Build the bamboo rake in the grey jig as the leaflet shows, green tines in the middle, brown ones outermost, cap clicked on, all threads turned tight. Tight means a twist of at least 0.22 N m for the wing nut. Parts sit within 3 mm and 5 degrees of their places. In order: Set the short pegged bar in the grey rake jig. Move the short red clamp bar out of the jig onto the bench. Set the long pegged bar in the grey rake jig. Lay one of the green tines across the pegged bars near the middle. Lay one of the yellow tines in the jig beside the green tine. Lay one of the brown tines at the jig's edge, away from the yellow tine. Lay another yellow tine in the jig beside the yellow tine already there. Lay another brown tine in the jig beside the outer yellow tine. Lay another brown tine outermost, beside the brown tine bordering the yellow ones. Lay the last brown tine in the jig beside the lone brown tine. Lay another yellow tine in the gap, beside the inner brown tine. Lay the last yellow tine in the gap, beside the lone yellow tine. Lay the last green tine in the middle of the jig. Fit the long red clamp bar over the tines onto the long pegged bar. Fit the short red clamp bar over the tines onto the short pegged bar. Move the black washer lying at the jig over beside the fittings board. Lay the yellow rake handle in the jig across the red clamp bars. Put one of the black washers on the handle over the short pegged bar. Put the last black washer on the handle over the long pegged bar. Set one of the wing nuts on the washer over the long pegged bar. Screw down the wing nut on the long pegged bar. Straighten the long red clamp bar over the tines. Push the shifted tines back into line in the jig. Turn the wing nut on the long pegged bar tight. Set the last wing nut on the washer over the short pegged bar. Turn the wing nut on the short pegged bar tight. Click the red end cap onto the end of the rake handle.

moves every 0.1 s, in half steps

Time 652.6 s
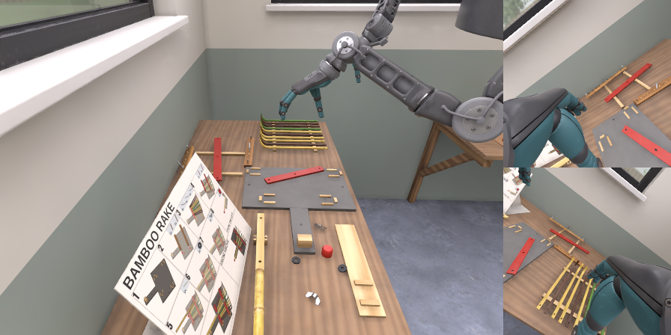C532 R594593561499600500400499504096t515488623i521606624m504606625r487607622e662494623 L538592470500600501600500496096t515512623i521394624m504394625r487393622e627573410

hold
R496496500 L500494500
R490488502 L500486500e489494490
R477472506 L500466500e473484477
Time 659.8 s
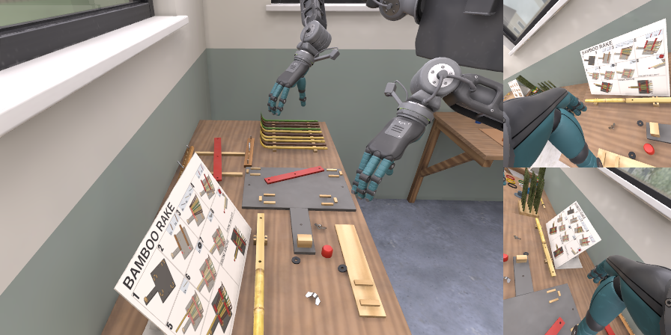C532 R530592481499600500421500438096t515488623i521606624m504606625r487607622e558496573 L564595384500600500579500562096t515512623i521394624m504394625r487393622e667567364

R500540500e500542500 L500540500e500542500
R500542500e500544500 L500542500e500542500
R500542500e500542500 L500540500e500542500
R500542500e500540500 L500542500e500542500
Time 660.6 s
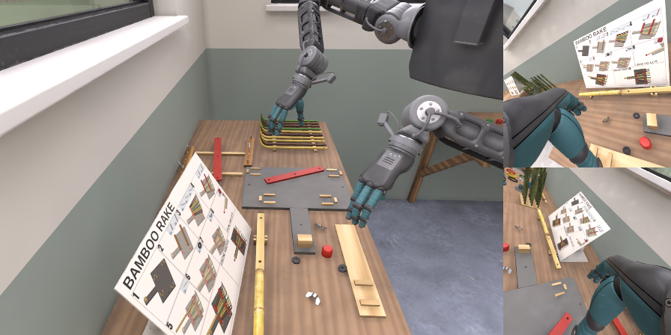C532 R530610481499600500421500438096t515488623i521606624m504606625r487607622e558514574 L564613384500600500579500562096t515512623i521394624m504394625r487393622e667585364

R500540500e500540500 L500540500e500540500
R500540500e500540500 L500540500e500540500
R500540500e500540500 L500540500e500542500
R500540500e500540500 L500540500e500542500
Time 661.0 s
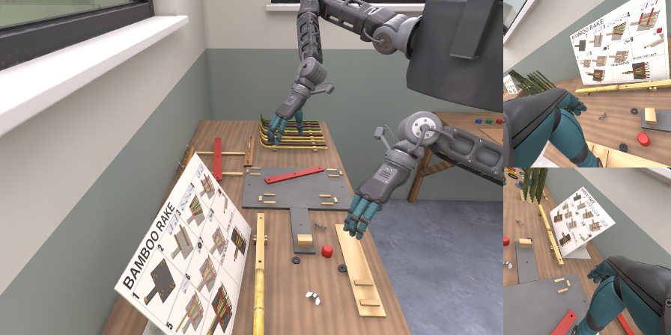C532 R530618481499600500421499438096t515488623i521606624m504606625r487607622e558522574 L564621384500600500579500562096t515512623i521394624m504394625r487393622e667593364

R500540500e500540500 L499540502e498540499
R500542500e500542500 L499542502e500542500
R500542500e500542500 L500542500e500542500
R500542500e500542500 L500542500e500542500
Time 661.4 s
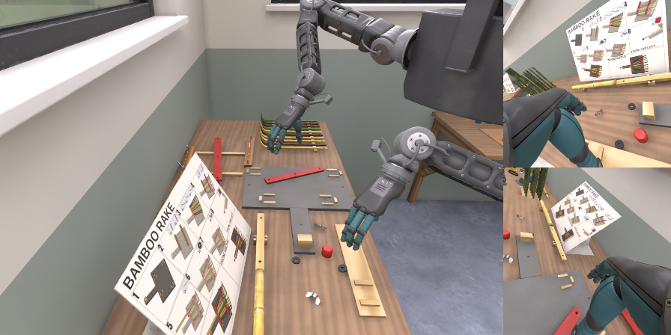C532 R530627481499600500421500438096t515488623i521606624m504606625r487607622e558531574 L564630384500600500579500562096t515512623i521394624m504394625r487393622e667602364

R500542500e500542500 L500542500e501542498
R500542500e500542500 L500542500e500544500
R500544500e500544500 L500544500e500544500
R500544500e500544500 L500544500e500544500
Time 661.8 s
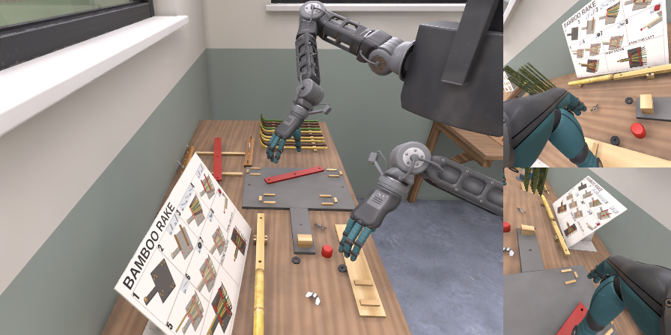C532 R530636481499600500421499438096t515488623i521606624m504606625r487607622e558540574 L564639384499600500579500562096t515512623i521394624m504394625r487393622e667611364

R500542500e500542500 L500542500e500544500
R500542500e500542500 L500542500e500542500
R500542500e500542500 L500542500e500542500
R500542500e500542500 L500542500e501542498
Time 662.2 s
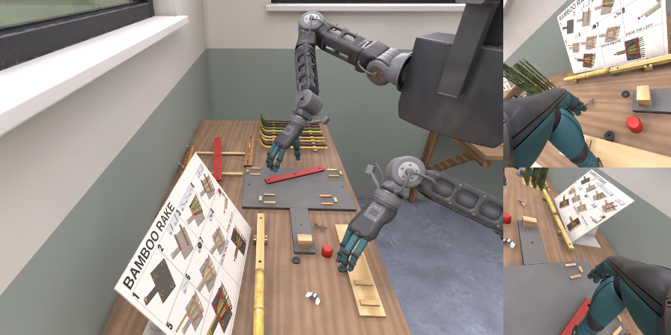C532 R530645481499600500421499438096t515488623i521606624m504606625r487607622e558548574 L564648384500600500579500562096t515512623i521394624m504394625r487393622e667620364

R500538500e501536498 L500538500e499542497
R500532500e504528497 L500532500e496540498
R500522500e504522497 L500522500e498530499
R500514500e502514501 L500512500e500516500
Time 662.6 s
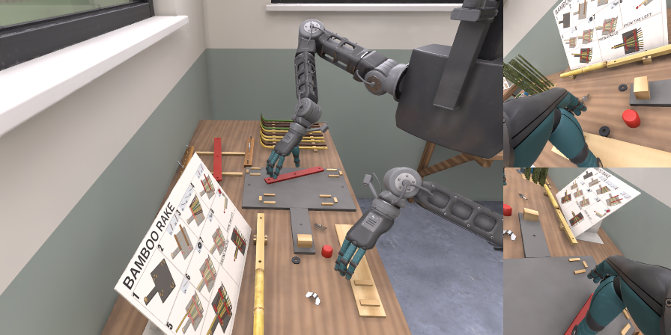C532 R530651481500600500421500438096t515488623i521606624m504606625r487607622e559555573 L564654384499600500579500562096t515512623i521394624m504394625r487393622e666628364

L500506500
hold
hold
hold
hold
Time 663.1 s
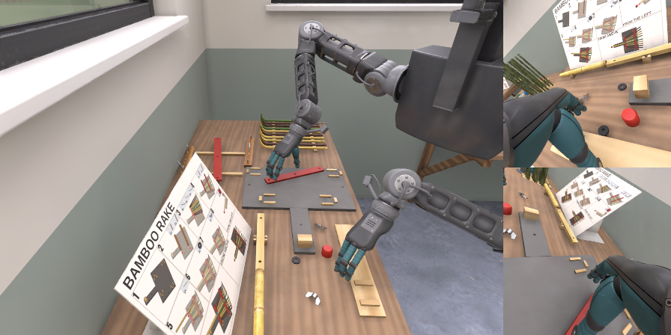C532 R530652481499600500421499438096t515488623i521606624m504606625r487607622e558555573 L564655384500600500579500562096t515512623i521394624m504394625r487393622e666628364

Rr500499500
Ri501500500m501500500r500480501
Ri502500500m502500500r501448487
Ri502500500r502438457
Rr502461448
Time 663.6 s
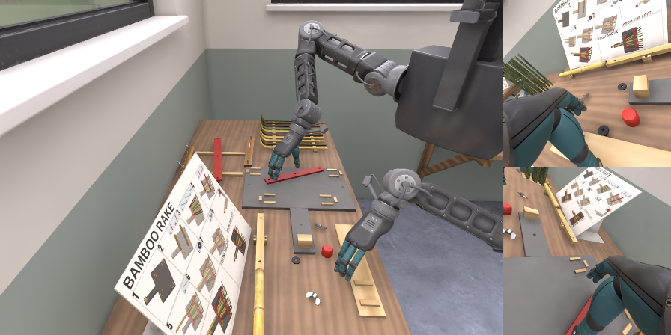C532 R530652481499600500421499438096t515488623i523605624m506606625r489552605e558555573 L564655384500600500579500562096t515512623i521394624m504394625r487393622e666628364

Rr502488463
Rr501499488
Rr500500495
R500498500
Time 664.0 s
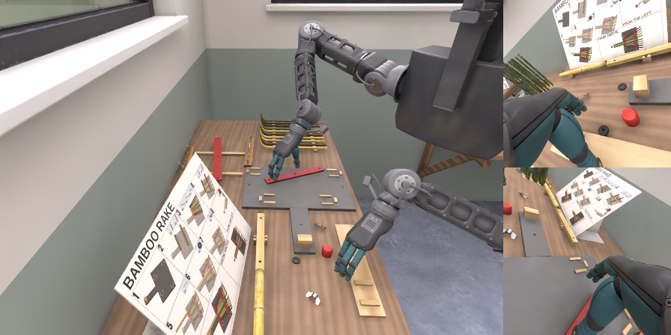C532 R530652481499600500421499438096t515488623i523606624m506606625r490540569e558555573 L564655384500600500579500562096t515512623i521394624m504394625r487393622e666628364

R496490498
R493478496
R486456493
R480436490
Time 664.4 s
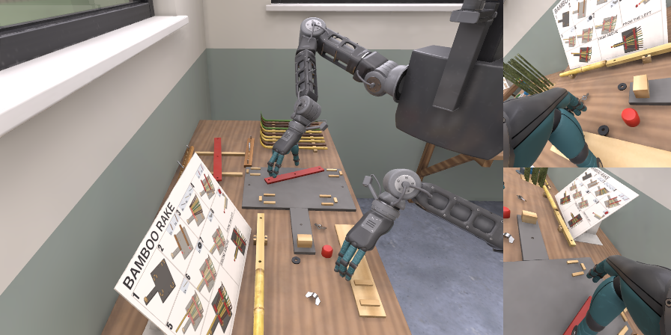C532 R529647480499600500421500438096t515488623i523606624m506606625r490540566e560551572 L564655384500600500579500562096t515512623i521394624m504394625r487393622e666628364

R475420487e532418476
R474414489e539414473
R474416489e540424473
R477424488e536440478
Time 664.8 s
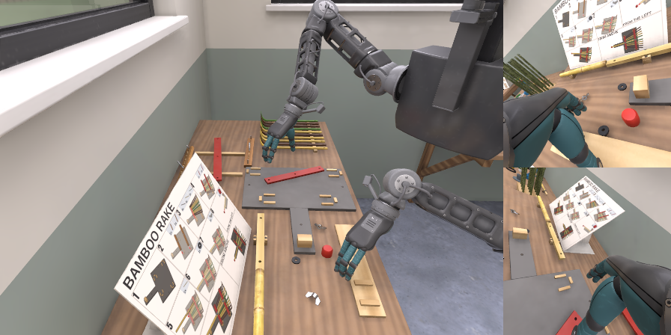C532 R523630478499600500421499438096t515488623i523606624m506606625r490540566e567535567 L564655384499600500579500562096t515512623i521394624m504394625r487393622e666628364

R483446489
R489464495
R496484498
hold
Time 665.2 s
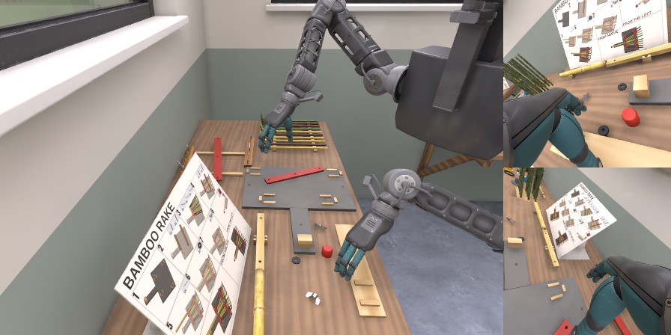C532 R521622476499600500421500438096t515488623i523606624m506606625r490540566e571529565 L564655384500600500579500562096t515512623i521394624m504394625r487393622e666628364

hold
hold
R496500503
R492498507502500501500
R486496513503502504500
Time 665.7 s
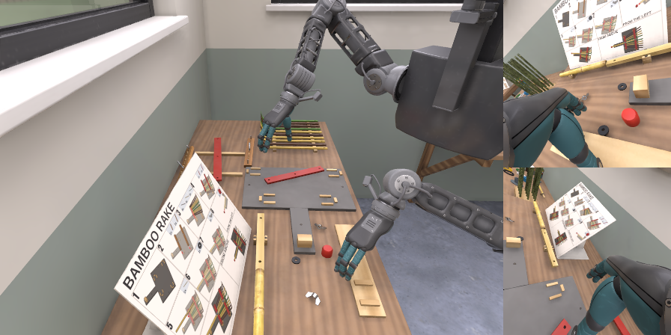C532 R520621477499600501421500438096t515488623i523606624m506606625r490540566e571529565 L564655384500600500579500562096t515512623i521394624m504394625r487393622e666628364

R479492523504502505500e507504513
R473490531506502505500e510510521
R467488539508502506500e511512523
R462488548510502507500e511514526
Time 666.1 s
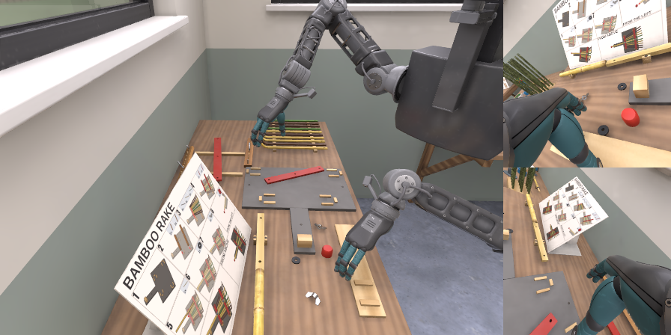C532 R514619484495600505420499439096t515488623i523606624m506606625r490540566e573531569 L564655384500600500579500562096t515512623i521394624m504394625r487393622e666628364

R458486557512502508500e514516530
R457488563512502508500e515520532
R455490571512502506500e516524535
R456492577516502504500e516526535
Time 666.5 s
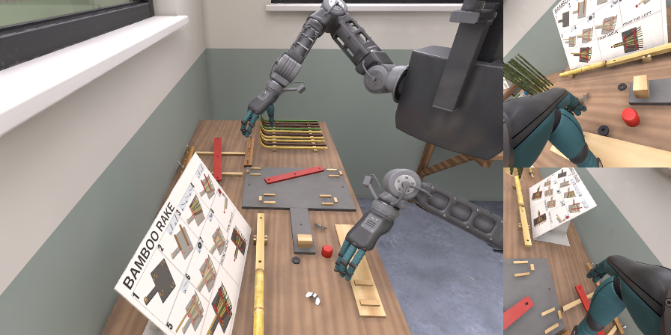C532 R505617498490599514420500441096t515488623i523606624m506606625r490540566e576535576 L564655384499600500579500562096t515512623i521394624m504394625r487393622e666628364

R460494583517500502500e516530535
R464498587518498500500e517536538
R468504589519496498500e514540539
R474512590519492494500e511546535
